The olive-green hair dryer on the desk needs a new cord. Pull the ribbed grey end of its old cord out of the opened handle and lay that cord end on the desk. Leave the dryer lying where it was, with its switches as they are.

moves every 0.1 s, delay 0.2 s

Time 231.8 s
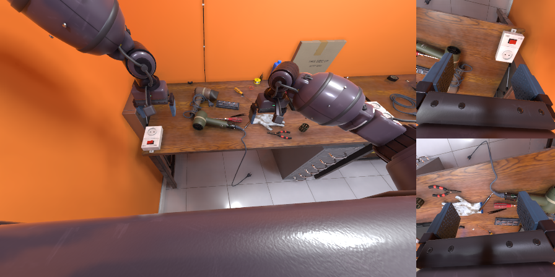C555 R557607347500600500400500493094e623573293 L457591339500600500400500493094e421472306

hold
R501500502500507500500e503493502 L502500503500494500500e499503501
R502500504500519500500e503491503 L506501508501483500500e498507504
R503499507500534500500 L511502514502470500500e501509506
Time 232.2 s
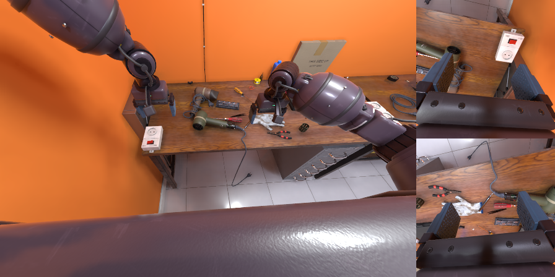C555 R557607347500600500400500494094e623573293 L457591339500600500400500492094e421472306

R503499509501546500500 L514503518502460501500e517506508
R503499510501553500500 L517503520502454501500e532502508
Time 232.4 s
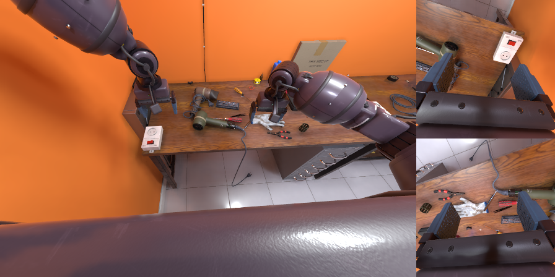C555 R557607348500600500401500510094e624571294 L458591341500600501403500477094e420474307

R504498511501558499500 L518503521502450502500e540500507
R503499512500560499500 L518504521502448502500e541503507
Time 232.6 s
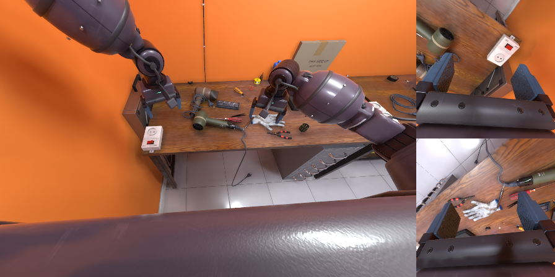C555 R558606350501600501410500544094e623573294 L461591345499600502414500449094e423475309

R502498513500560499500 L517504522501447502500e540505506
R502498512500560499462 L518504521501447502468
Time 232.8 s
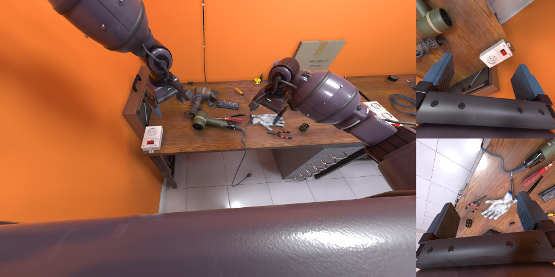C555 R559606353502600500444501583094e619577294 L466592351496600502445500416094e435476311

R502498511501561499500 L520504519501447502500e527513507
R500498511501561499500 L521504518501448503500e510520510
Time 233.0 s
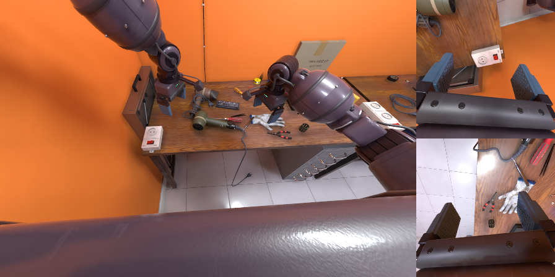C555 R559605355502600499473501596094e617579294 L468593354495600501471500404094e439476312

R499498511500561499500 L520504516500447502500e496526513
R498498512499560499500 L520504516499447502500e492530514
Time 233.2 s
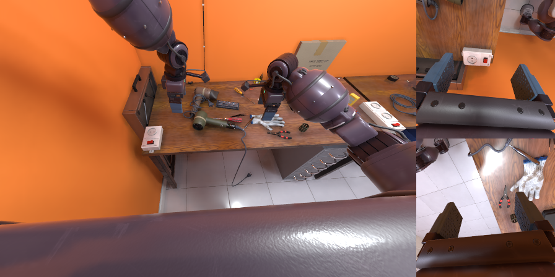C555 R559605358502600499517500599080e613582295 L472594358493600499509500400088e445479313

R499498512499560499500e484506507 L522503517499447502500e489532513
R498499511499560499500e490499508 L523503516498447502500e495533512
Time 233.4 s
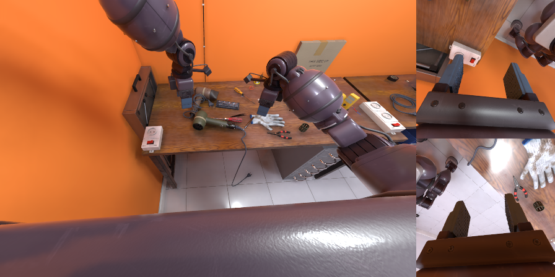C555 R559605360502600498556501583056e609586295 L477595361492600496545500411062e445484315

R498499512500561499500e493497508 L523504516498447501500e500530510
R496498512500561499500e491499507 L524504515498447501500e511525507
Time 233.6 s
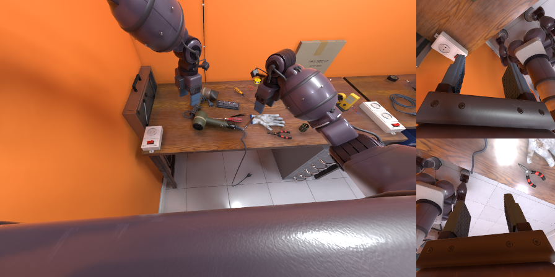C555 R558604362501600496585501552056e605588297 L481595364492599492574500433062e443490318

R495498512499561500500e490500507 L525505514498447501500
R495498512499560500500e488501506 L527504514498447500500
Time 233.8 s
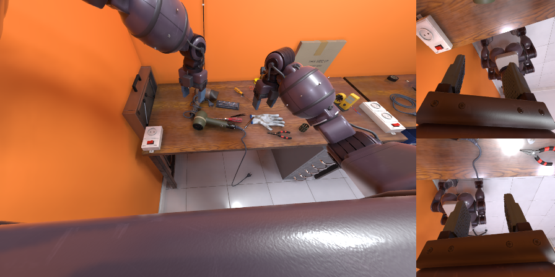C555 R558604365500600496599500511056e603587298 L486596368496599488594500465062e443496320

R495499511499560500500e487503505 L527505514498447500500e513519503
R494498511500560500500e486505504 L527504514498447499500
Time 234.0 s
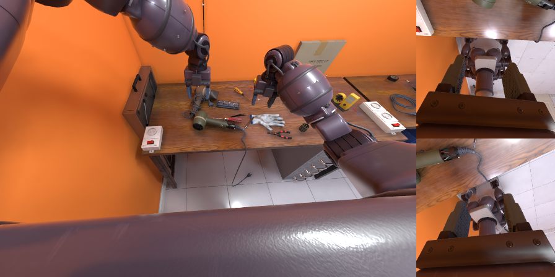C555 R557604368498600495595501469056e601587300 L491597370500599485600500502062e446500321

R493498511500561501500e485506503 L527505514498447499500
R493498511500560501500e483506503 L529504514499448498500e517512500
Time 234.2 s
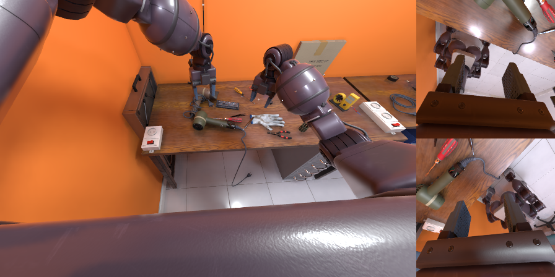C555 R556603370496600496573500432056e598587301 L497598373506599485592500539062e450504322

R493499510500558501500e482506503 L529503513499450498500e514511500
R492499510500550500500e487503504 L526503513499457498500
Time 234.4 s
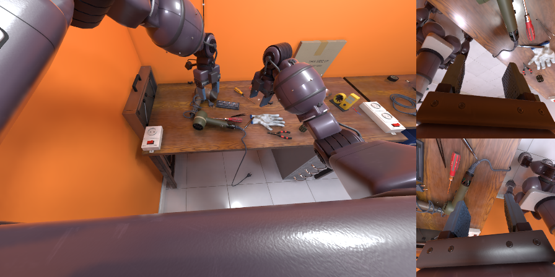C555 R554603373493600499528501404056e593589302 L504599377514598488565500576062e454509322

R492499510500537500500e496496506 L525505513499468498500
R493498509500523500500e502490508 L525505512500480499500e517519499
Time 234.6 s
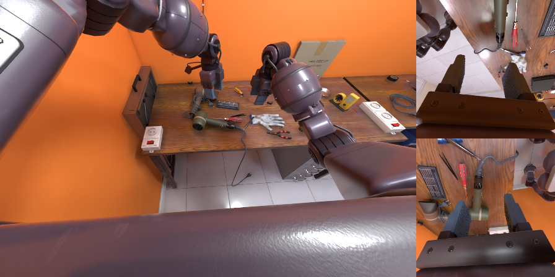C555 R553603374493600501499500400056e592590302 L509599379518598491543500590062e456510322

R493499508e503489508 L524504510e516524499
R493499507e502490508 L519503508
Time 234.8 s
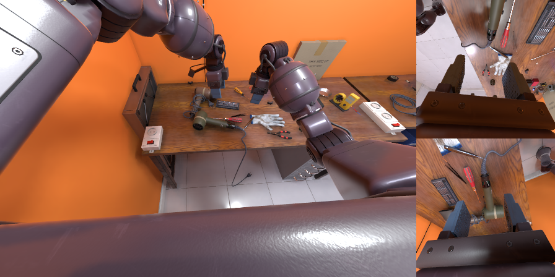C555 R552602376493600502476500403056e590590303 L514600382520598494524501597062e460512322

R495499505500500501500e503492506 L513503506500500500500
R498499503e503494504 L509502504
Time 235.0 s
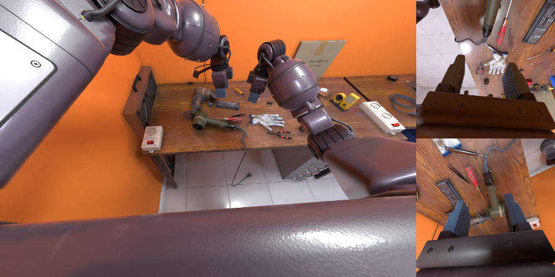C555 R550602378494600502471500404056e591587305 L518601384520598495520500598062e463517322

R500500501
hold
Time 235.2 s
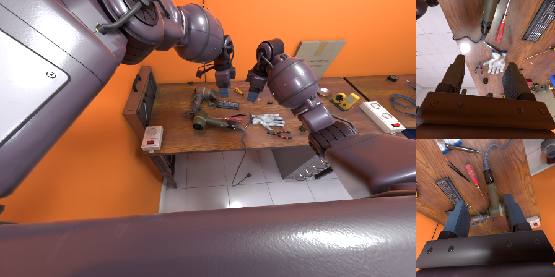C555 R549602379493600502471500404056e591585306 L521601385520598495520501598062e466521321

hold
hold
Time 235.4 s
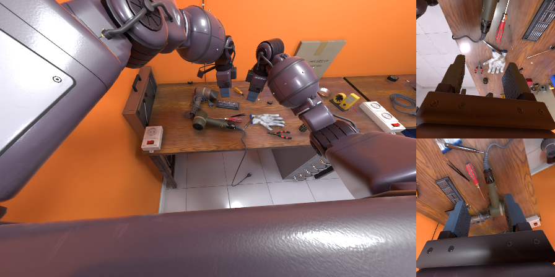C555 R549602379493600502471500404056e592585307 L521602385520598495520501598062e468523321

L500500501
R500504501e503501502 L500504501e498504502
R500512501e508505504 L500511501e495510505
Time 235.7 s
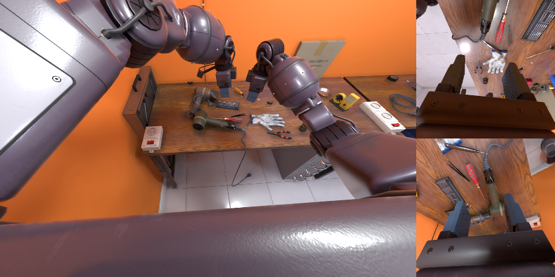C555 R549602379493600502471500404056e592585306 L521602385520598495520501598062e468523321

R500521500499500500500e511513505 L500521501e492516509
R500528500e512519506 L500527501499500500500e491520511
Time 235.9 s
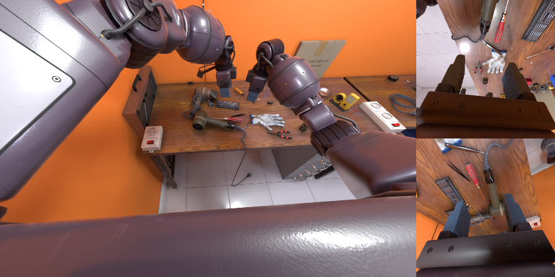C555 R549602379493600503471500404056e593584307 L521602385520598496520500598062e468522321

R500532500499500500500e512522506 L500533500e492523512
R500530500e510523506 L500530500e491520513
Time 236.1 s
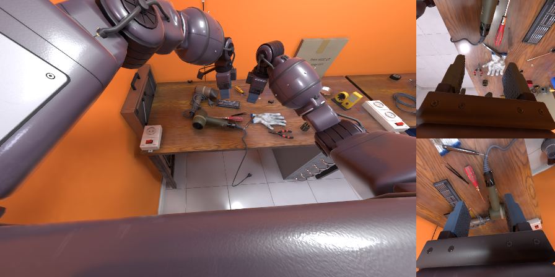C555 R549603377493600502471499404056e595582305 L521603383520598495520501598062e466522320

R500526500499500500500e509523506 L500526500e491516514
R500523500e508523507 L500522500e491513514
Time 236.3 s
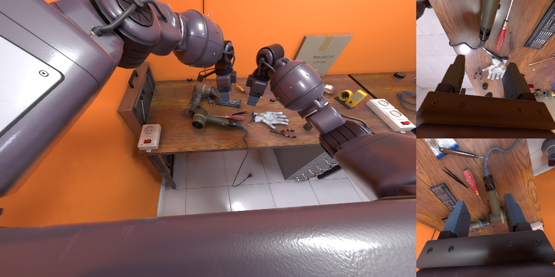C555 R550605374493600501471499404056e598582304 L522605381520598494520501598062e465521320

R500522500e508523507 L500523499499500500500e492513515
R500522500e509523507 L500523500e492513515
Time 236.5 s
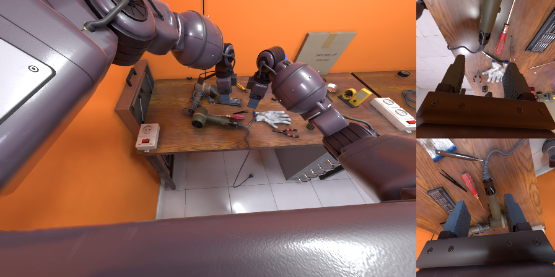C555 R550606371493600500471498404056e600582302 L522605378520598495520501598062e463520320

R500521500e509523508 L500521500e492511516
R500520500e509523508 L500519500e492509516
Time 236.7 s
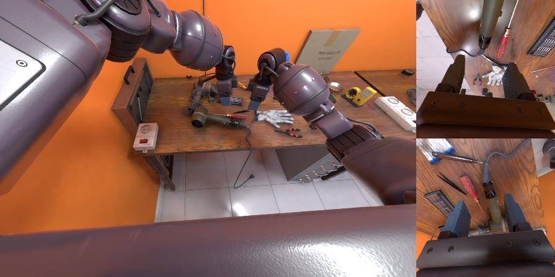C555 R550606368493600500471498404056e602582300 L522605374520598494520502598062e461518320

R500518500e510522509 L500517500e492508516
R500517500e511521510 L500516500e492507517
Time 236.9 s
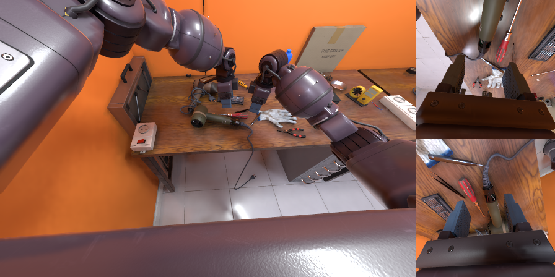C555 R550605364493600500471498404056e604582298 L522605370520598494520502598062e460516319

R500512501501500500500e511520512 L500512501501500500500e492503517
R500503501502500500500e510512510 L500504501502500500500e493497512
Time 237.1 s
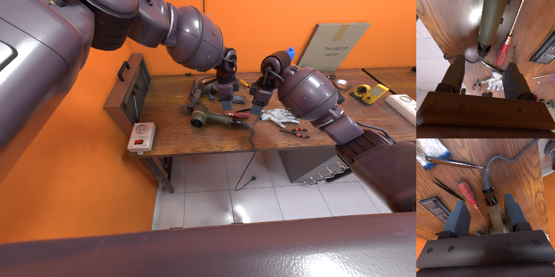C555 R551604360493600500471498404056e606582295 L523603366520598494520502598062e459513319

R500497500e506502506 L500496501
hold
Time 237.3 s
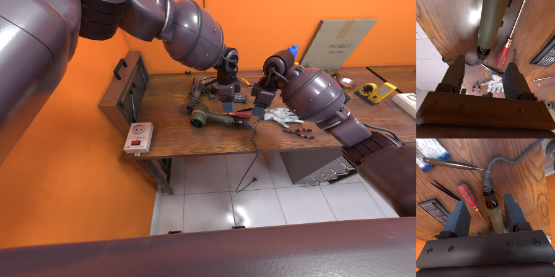C555 R551601356493600501471499404056e609581293 L523601362520598495520501598062e457509317

R500500499
hold
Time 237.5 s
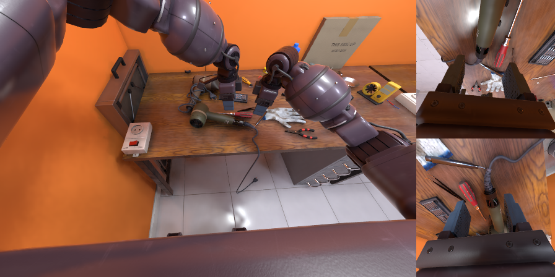C555 R551598355493600503471501404056e610581294 L523597361520598496520500598062e456506318

hold
R498515500500500500488 L502514499
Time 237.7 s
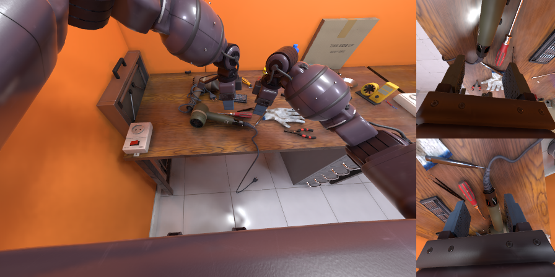C555 R551599355493600502471500404056e610580294 L523598362520598496520500598062e457506318

R496529499 L504528497
R495544500 L506544497
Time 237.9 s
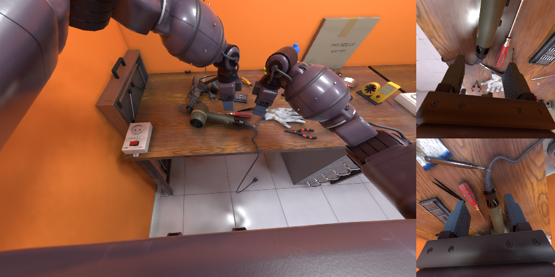C555 R551599355493600502471500404056e610580294 L523599361520598496520500598062e456506318

R494545503 L507544500
R495540501 L506539499500501500500
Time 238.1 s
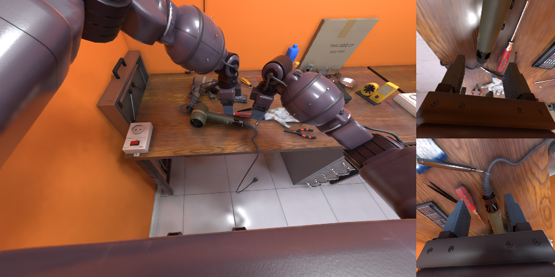C555 R550607355493600502471500404053e610582293 L524606361520598496520500598062e458511318

R496534499 L504534498
R498527499 L501528498
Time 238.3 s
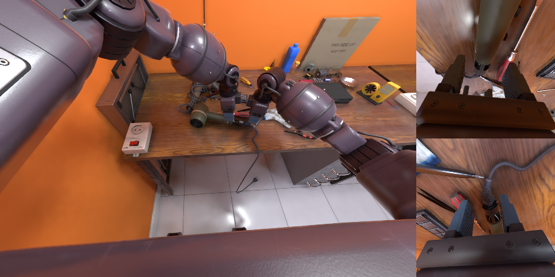C555 R548618356493600502471500404044e608587290 L526616361520598495520501598062e462521318

R499520499 L499521499
R500512499 L499512500
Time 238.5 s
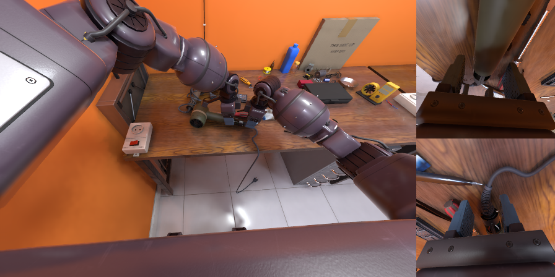C555 R548623355493600502471500404044e607588290 L526622360520598495521501598062e462524318

R500508499 L500508499
L500505500
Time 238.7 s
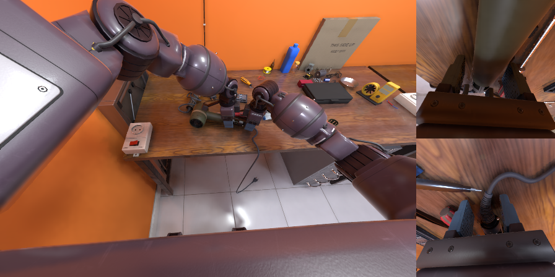C555 R548626355493600502471500404044e607589288 L526625360520598495521501598062e463527318

hold
R500500500
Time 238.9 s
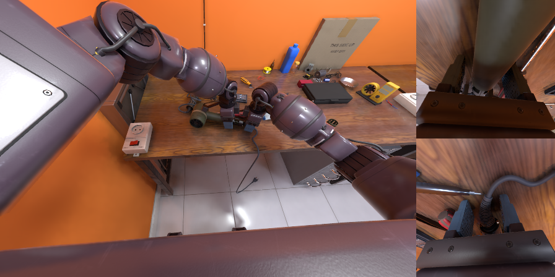C555 R548627355493600502471500404044e606590288 L526626360520598495521501598062e463529318

R500500500500500500460 L501500499500500500460
R500501500500500500460 L501500500500500500460
R500501500500500500460 L500500500500500500460
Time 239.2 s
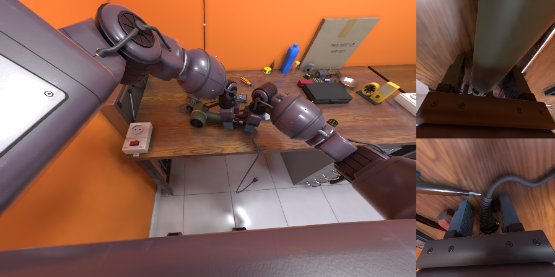C555 R548627355493600502471500404044e606590288 L526627360520598495521500598062e463529318

R500500500500500500464
L500500500500500500460
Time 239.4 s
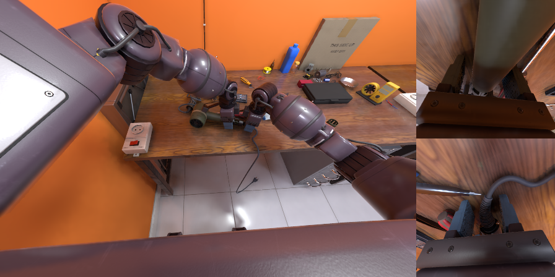C555 R548628355493600502471500404035e606590288 L526627360520598495521500598062e464529318

L500500500500500500460
L500500500500500500490
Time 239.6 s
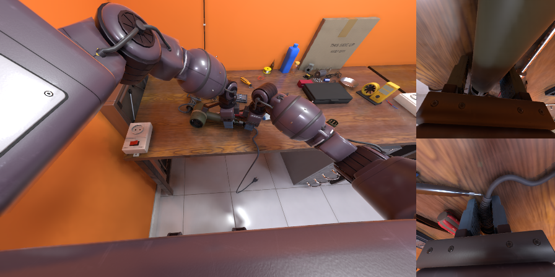C555 R548628355493600502471500404021e606590288 L526627360520598495521501598039e464529318

L500500500500500500490
L500500500500500500490
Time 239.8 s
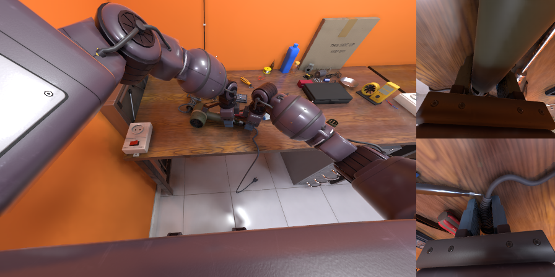C555 R548628355493600502471500404021e606590288 L526627360520598495521501598039e463529318

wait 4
R501500499499502500500
R503501498499506500500
R504501497499509501500
